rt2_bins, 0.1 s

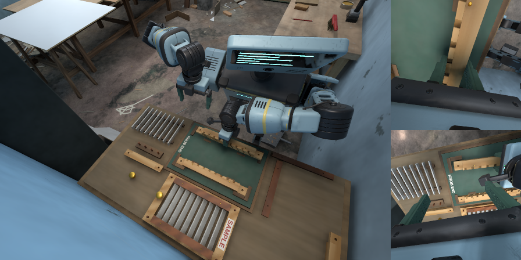R 376 -213 1142, 0 0 -100, 0 100 0, 110. L 383 -50 940, 1 4 -100, -99 10 0, 34. Base. Camera 811 25 1675, -48 -28 -83, -42 91 -6

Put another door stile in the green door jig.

0 128 128 128 128 128 128 0 127 126 127 127 128 131 253 128 128 128
